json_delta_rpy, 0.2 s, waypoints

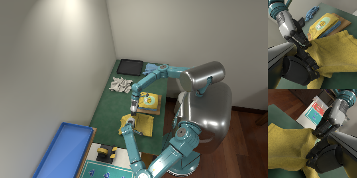R 459 76 119, 0 3 -100, -8 100 3, 0, tips 14 44 123, 22 55 125, 4 55 125. L 427 194 119, 1 -2 -100, -41 91 -3, 0, tips 15 -41 123, 23 -55 124, 5 -56 124. Base. Camera 164 594 1195, 30 -54 -78, -90 -43 -5

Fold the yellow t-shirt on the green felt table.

{"right": {"position": {"x": 0.2, "y": 0.0, "z": 25.1}, "rotation": {"roll": 0.2, "pitch": 0.5, "yaw": 0.0}, "thumb": {"thumb_x": 6.1, "thumb_y": 27.5, "thumb_z": -15.8}, "index": {"index_x": -2.2, "index_y": -21.8, "index_z": -11.0}, "middle": {"middle_x": 0.7, "middle_y": -10.0, "middle_z": -4.9}}, "left": {"position": {"x": 0.0, "y": -0.1, "z": 24.3}, "rotation": {"roll": -0.5, "pitch": -0.3, "yaw": 0.1}, "thumb": {"thumb_x": 4.0, "thumb_y": -31.4, "thumb_z": -16.7}, "index": {"index_x": -3.6, "index_y": 20.0, "index_z": -9.8}, "middle": {"middle_x": -0.3, "middle_y": 9.3, "middle_z": -4.3}}, "base": {"forward": -0.1, "left": -0.3, "turn_left": 0.0}}
